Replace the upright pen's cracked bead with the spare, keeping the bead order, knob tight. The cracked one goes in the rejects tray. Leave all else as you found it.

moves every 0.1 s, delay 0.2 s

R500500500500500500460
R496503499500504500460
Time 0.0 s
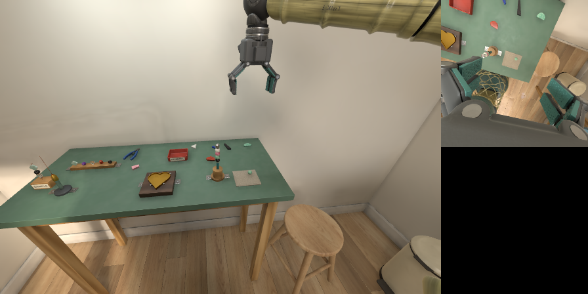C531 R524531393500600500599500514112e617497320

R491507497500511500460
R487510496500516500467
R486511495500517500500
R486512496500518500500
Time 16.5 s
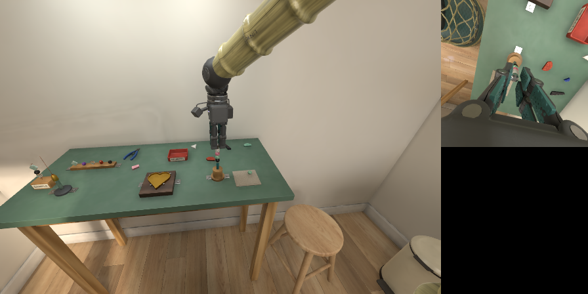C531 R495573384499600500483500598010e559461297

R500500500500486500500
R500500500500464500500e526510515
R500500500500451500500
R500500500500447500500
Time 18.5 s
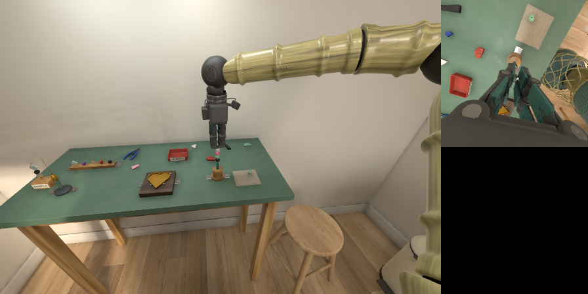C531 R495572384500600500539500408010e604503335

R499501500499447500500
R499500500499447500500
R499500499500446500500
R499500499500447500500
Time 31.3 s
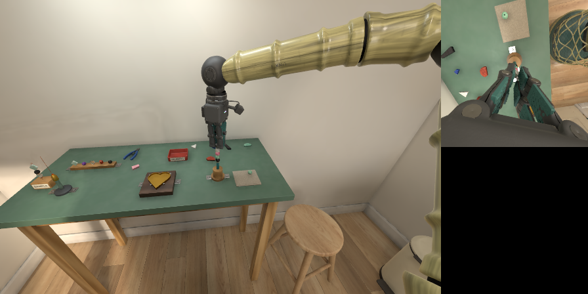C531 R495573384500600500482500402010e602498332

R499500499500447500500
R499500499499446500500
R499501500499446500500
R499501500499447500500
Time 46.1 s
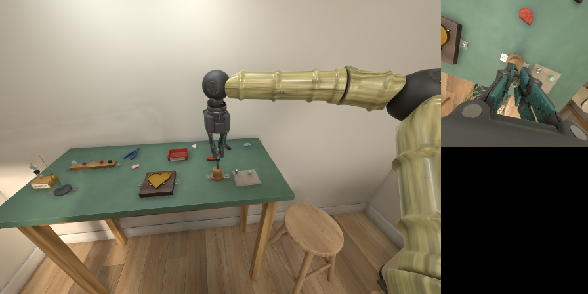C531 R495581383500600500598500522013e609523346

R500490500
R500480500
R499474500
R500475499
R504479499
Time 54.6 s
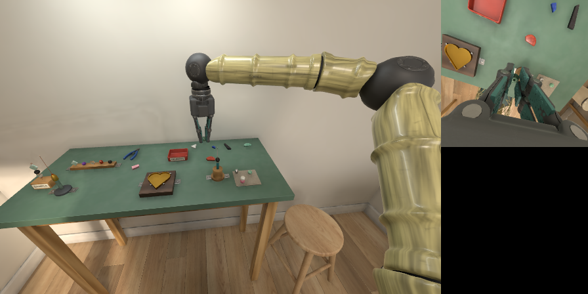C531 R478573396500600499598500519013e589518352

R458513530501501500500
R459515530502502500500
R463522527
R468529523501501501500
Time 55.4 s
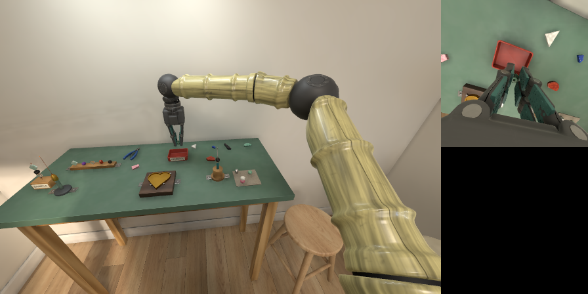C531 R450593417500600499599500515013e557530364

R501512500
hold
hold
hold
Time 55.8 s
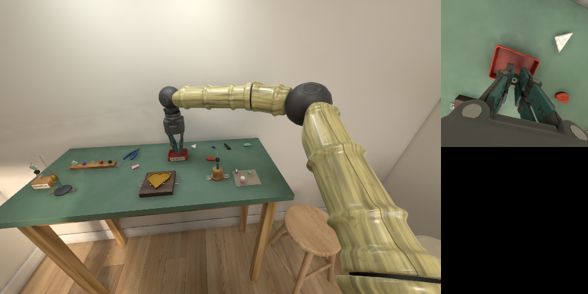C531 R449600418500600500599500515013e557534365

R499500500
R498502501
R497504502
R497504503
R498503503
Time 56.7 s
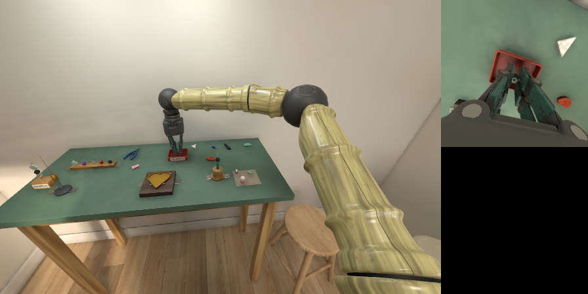C531 R448603419500600500599500515013e555535366

R500504500
R500505500
R500505500
R500505500
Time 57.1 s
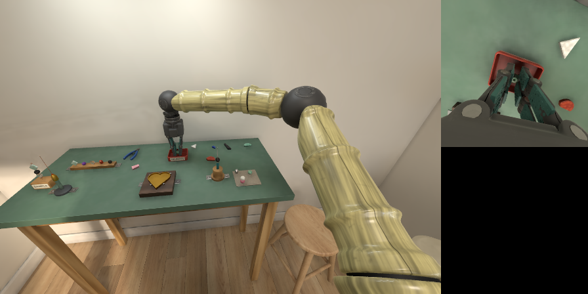C531 R448605420499600500599501515013e555536366

R500505499
R500505499
R500505500
R500505500
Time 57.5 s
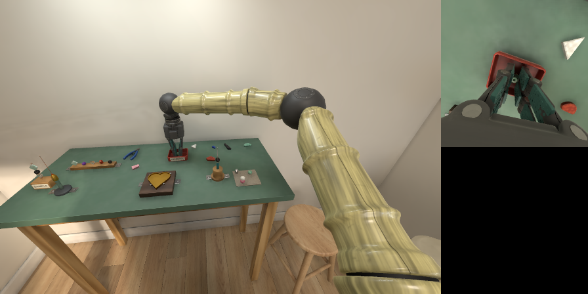C531 R448607419500600500599500515013e555537366

R500506500
R500500500
hold
hold
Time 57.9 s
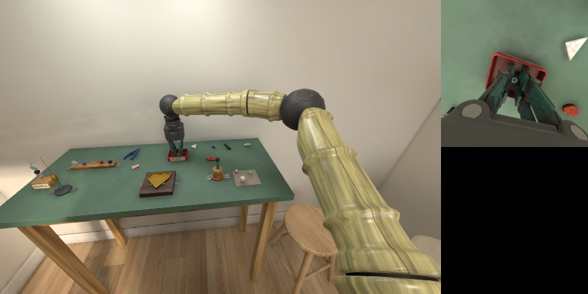C531 R448608420500600500599500515013e555538367

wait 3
R499500499500500500510
R499500499500500500509
hold
R500499500
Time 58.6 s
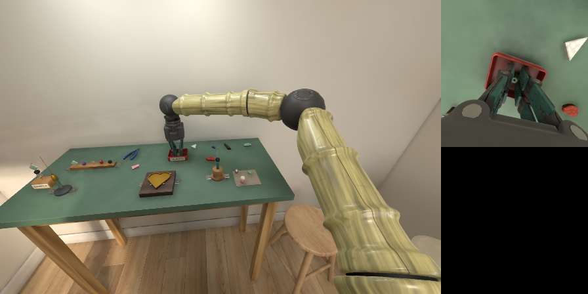C531 R448608419500600500599500515016e555538367

hold
R500493500
R500483500
R500469500
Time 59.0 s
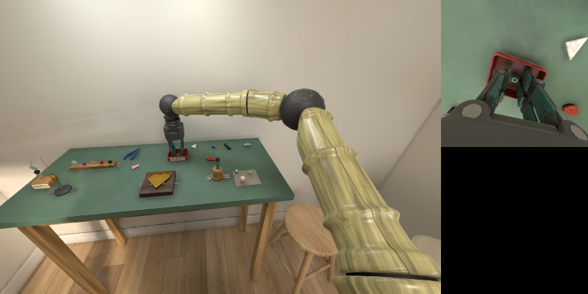C531 R448608419500600500599500515022e555537366

R500457500
R501450500
R502448499500500499507
R508450496500499499500
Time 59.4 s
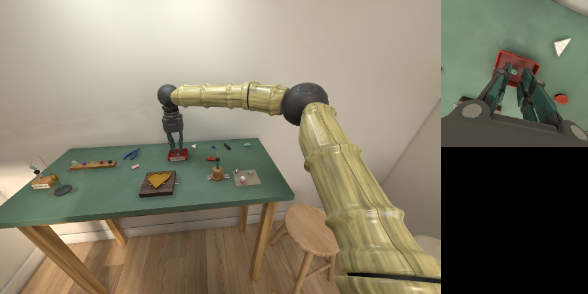C531 R448593420499600500599501515022e555530364

R517454492
R530464489500499500500
R541476485
R547489482499499500500
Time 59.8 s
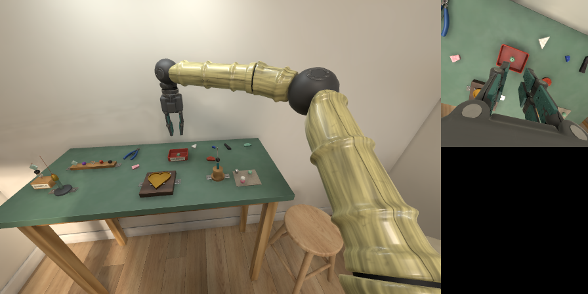C531 R453572417500600500599500516029e561521359

R549496481499499500500
R550500481499499500500
R550501481
R549501481499499499500
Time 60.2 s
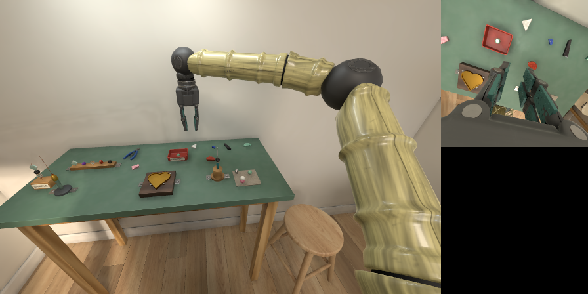C531 R473568409499600501598500518029e584519354

R549501480
R549501480499499500500
R550501481500499500500
R550502481500499499500
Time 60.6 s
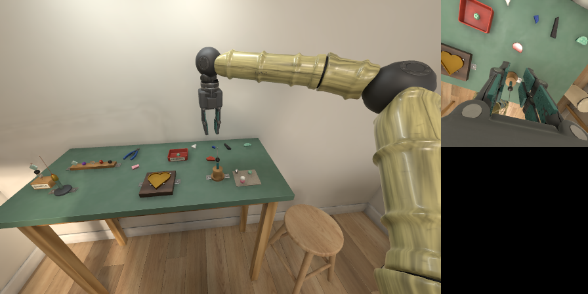C531 R495568401500600500598500519029e605521347

R549503481499499499500
R546510482499498500500
R543521484
R533535487
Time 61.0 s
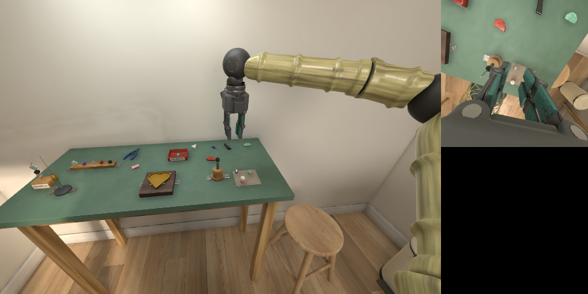C531 R516569392499600501598500521029e625525336

R521545491
R510549496
R503549499
R500541499
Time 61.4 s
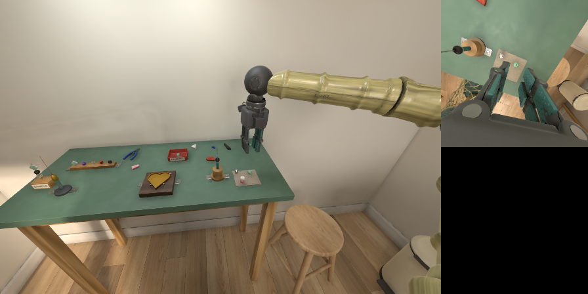C531 R528585388499600500598501522029e636534332

R499529499
R500515500
R499506500
hold
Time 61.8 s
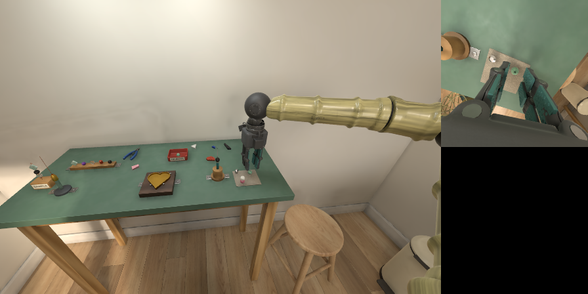C531 R529601387500600500598500522029e636539333

hold
R500500500
R501506500
R501513499
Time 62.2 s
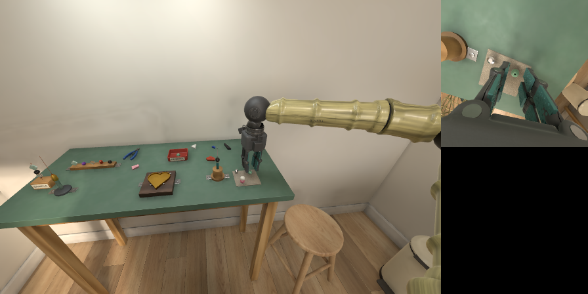C531 R529602388500600500598500522029e636539334

R500515499
R500513500500499500500
R499507499
R500502499
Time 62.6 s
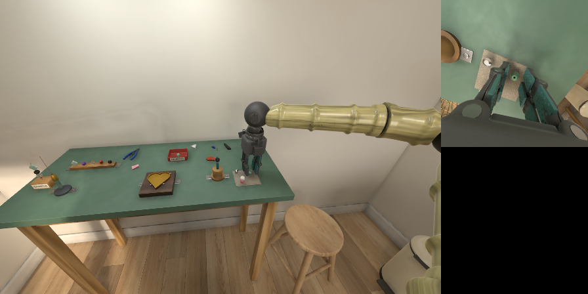C531 R529607387500600500598500522029e637541334

hold
R500500500500500500480
R499500500
hold
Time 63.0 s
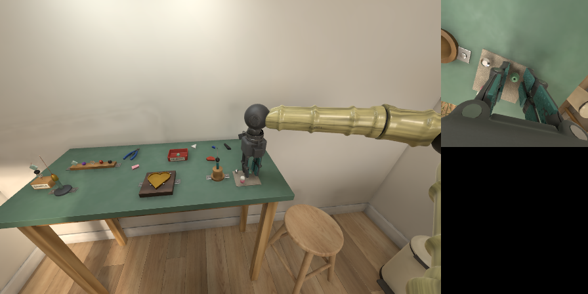C531 R529608387500600500597500523026e637542334

hold
hold
hold
R500489500
R500476500
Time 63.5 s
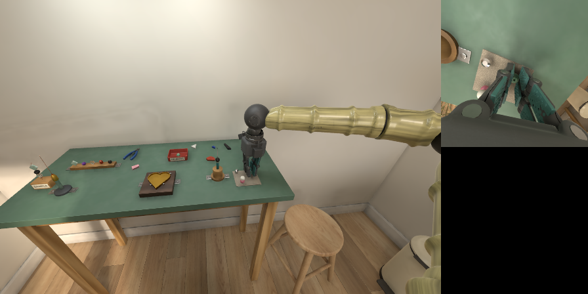C531 R529608387500600500597500523013e637541334

R499462500
R499454500
R498449500e495483496
R495448500e492482498
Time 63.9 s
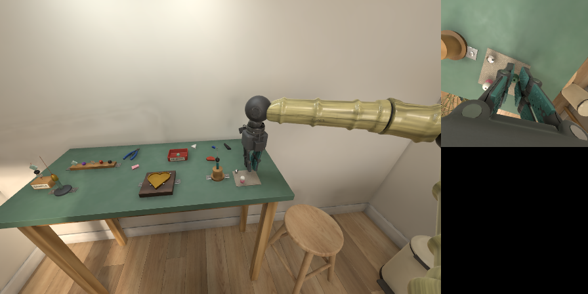C531 R529596387499600500597501523013e636536332

R485452499e484478503
R473459498e475476509
R460473498e467479515
R451488497e462482519
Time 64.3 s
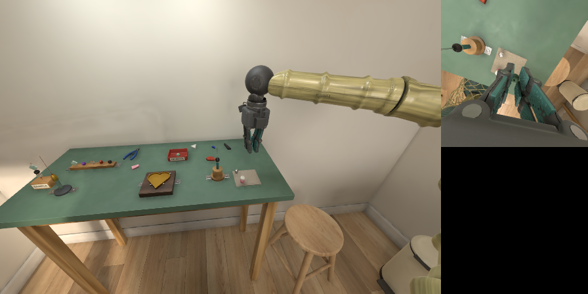C531 R525575387499600500597501523013e630527333

R449499497e461487521
R452503497500500500500
R463504498
R476503499
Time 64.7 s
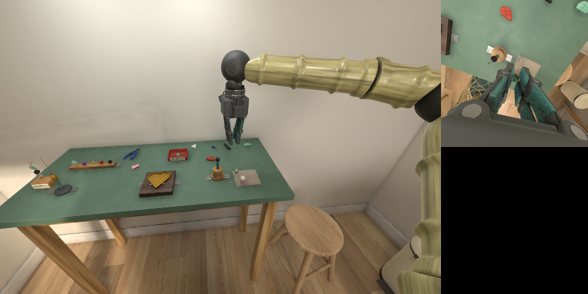C531 R504570386500600500597500523013e613520342

R489501499
hold
R499500500
hold
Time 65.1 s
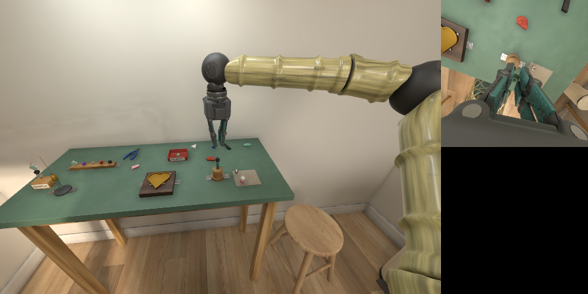C531 R495571386500600500597500523013e608519344

hold
hold
R500500498
R500501497
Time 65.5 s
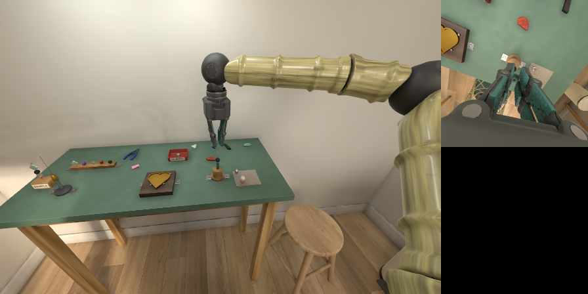C531 R495571386500600500597500523013e608519344

R500501495
R500502495
R500503496
R500504498
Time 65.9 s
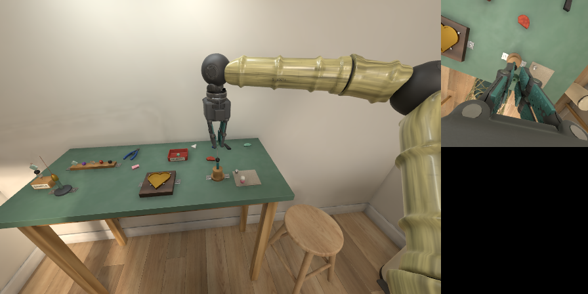C531 R495572384500600500597500523013e608519344

R500504499
R500505500
R500505500
R499505500
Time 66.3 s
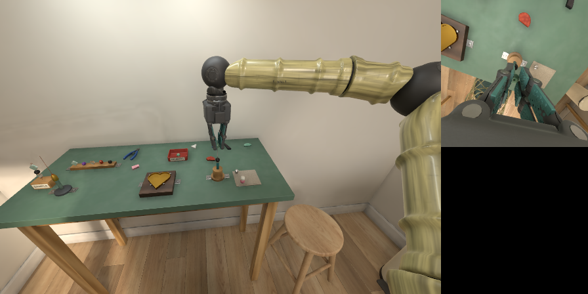C531 R495574384500600500597500523013e609520344

R499505500
R500505500
R500505499
R500505499
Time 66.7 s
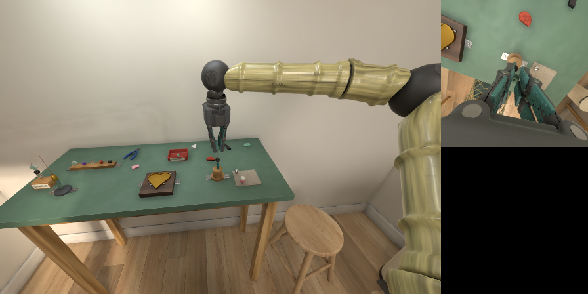C531 R495576384500600500597500523013e609521345

R499505500
R499506500
R500506500
R500505500
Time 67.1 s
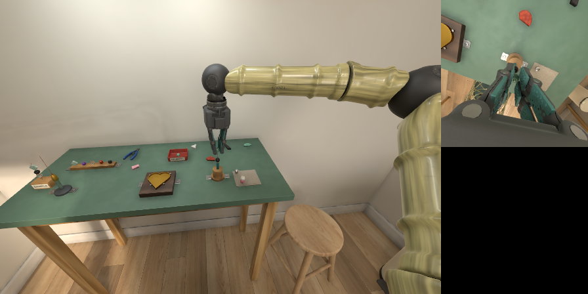C531 R495578384500600500597500523013e609522345

R500505499
R500506499
R500506500
R500505500
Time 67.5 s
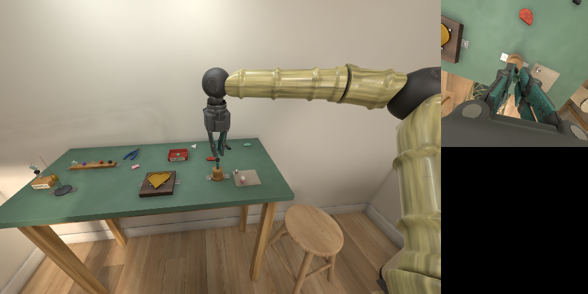C531 R495581383500600500597500523013e609523345

R499505500
R499505500
R500505500
R500505500
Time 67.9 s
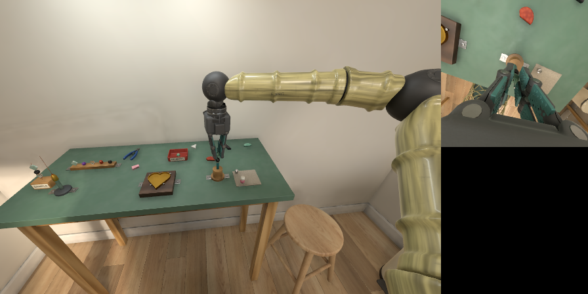C531 R495583384500600500597500523013e609523346

R500505500
R499506499
R499504499
R500500500
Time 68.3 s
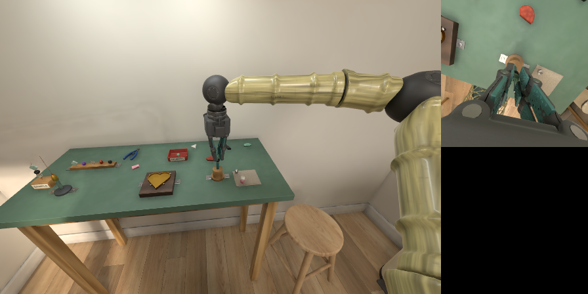C531 R495585384500600500597500523013e609524346

hold
hold
hold
hold
hold
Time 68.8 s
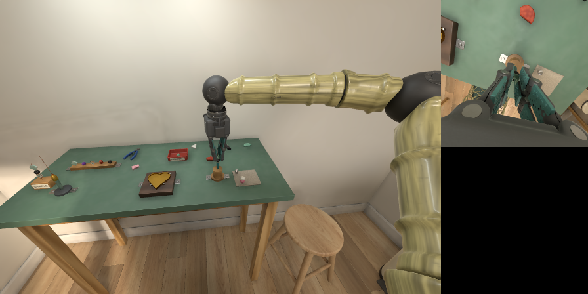C531 R495585384500600500597500523013e610524346

R500500500500500500516
hold
hold
hold
R499497499
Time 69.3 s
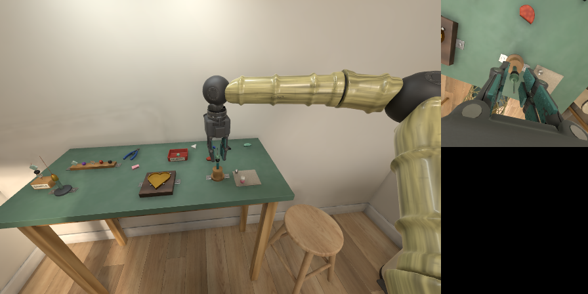C531 R495585384500600500597500523029e610524346

R499489499
R499479500
R500472500
R500470500
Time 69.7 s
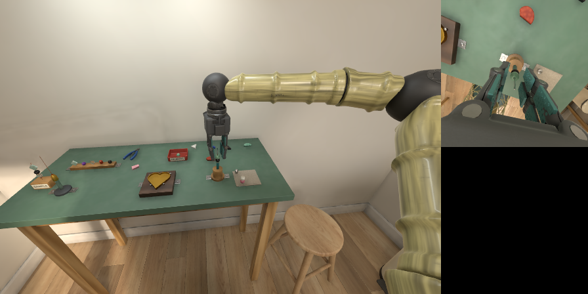C531 R495581383500600500597500523029e609522345

R501474499
R503480499
R509487497
R516493494
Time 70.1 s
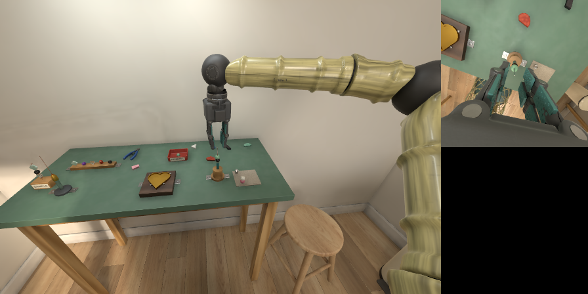C531 R496570383500600500597500523029e609518343

R525498490
R533502487
R538511486
R538522486
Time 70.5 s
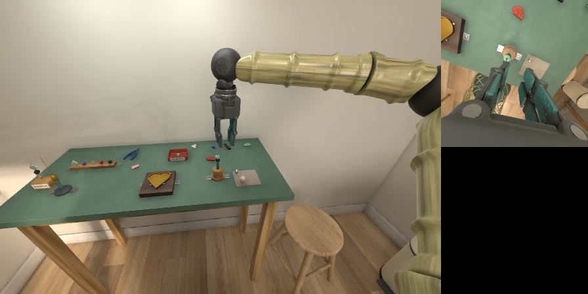C531 R506568379500600500597500523029e619520338

R529534489
R518542493
R507546497
R502543499
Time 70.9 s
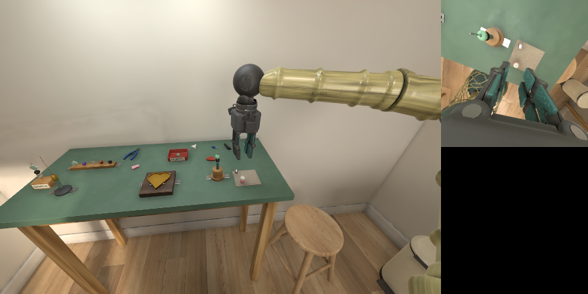C531 R519582375500600500597500523029e631528332

R500533499
R499521499
R499510500
hold
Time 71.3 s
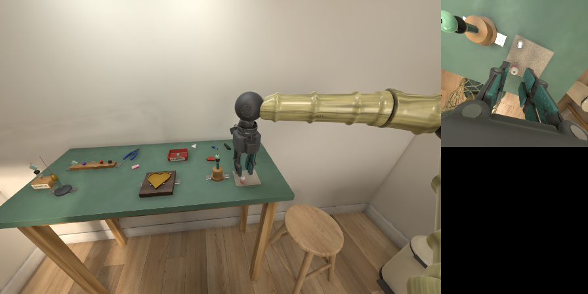C531 R520597374500600500597500523029e633533334

R500499500
hold
R500501499
R499506499
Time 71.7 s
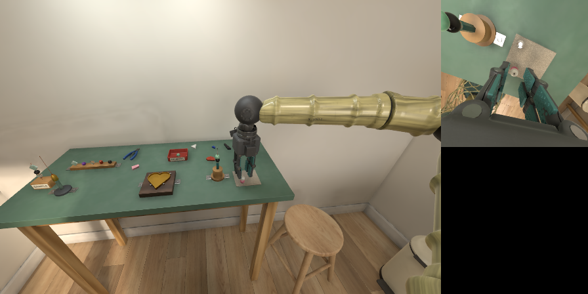C531 R520598374500600500597500523029e633534334

R500512500e501508503
R500517500
R500520499
R499517499
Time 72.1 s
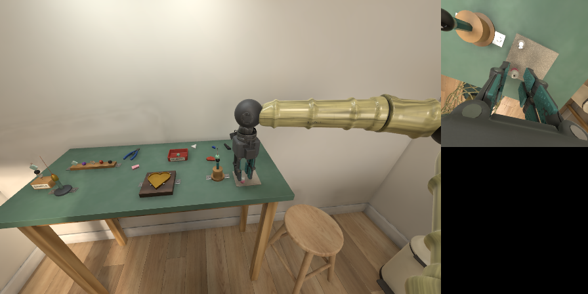C531 R520603374500600500597500523029e633536335

R499511499
R500506500
hold
hold
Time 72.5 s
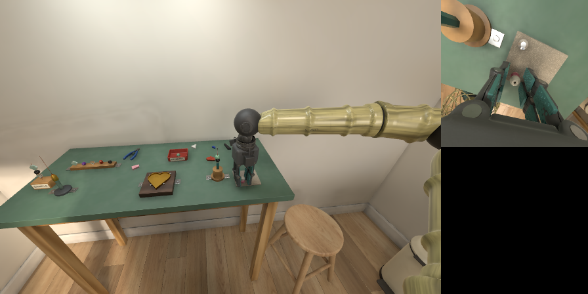C531 R520608374500600500597500523029e633538336

R499499500500500500480
hold
hold
hold
